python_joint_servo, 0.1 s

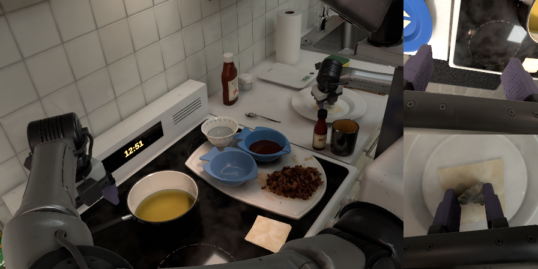R joints 50 60 -49 94 -134 91 49, 558 -498 945, 24 -36 -90, -44 -87 23, 33. L joints -16 119 20 105 -63 85 35, 431 455 1187, 0 0 -100, 21 -98 0, 94. Torso joints 422. Base. Camera -90 550 1677, 66 -48 -58, -64 -77 -10
right.servo_j([0.865, 1.055, -0.863, 1.634, -2.340, 1.584, 0.848])
right.gripper.move(0.033)
left.servo_j([-0.276, 2.076, 0.350, 1.837, -1.092, 1.479, 0.617])
left.gripper.move(0.094)
torso.move(0.422)
base.move(0.000, 0.000, 0.000)

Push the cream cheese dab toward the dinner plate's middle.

right.servo_j([0.864, 1.061, -0.839, 1.607, -2.260, 1.565, 0.801])
